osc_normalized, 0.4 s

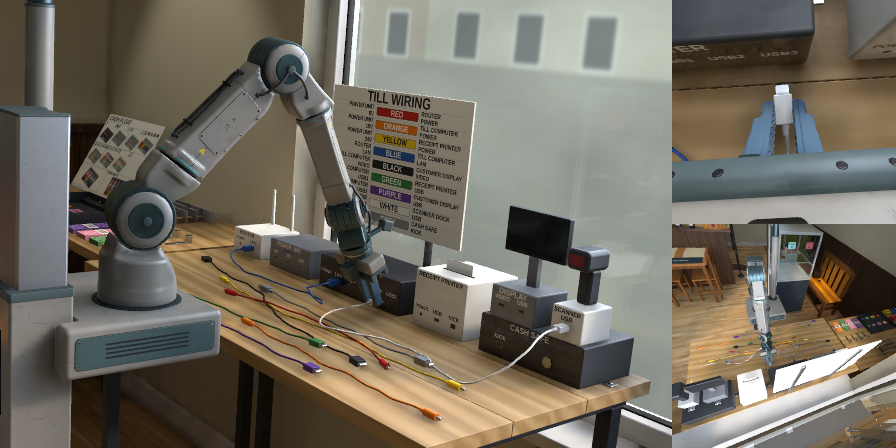R 601 -50 863, 46 3 -89, 4 -100 -1, 16. Base. Camera -694 -1531 1410, 61 77 -19, 79 -61 7

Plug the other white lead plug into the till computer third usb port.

[0.021, 0.000, -0.023, -0.003, 0.002, -0.012, 1.00, 0.000, 0.000, 0.000]
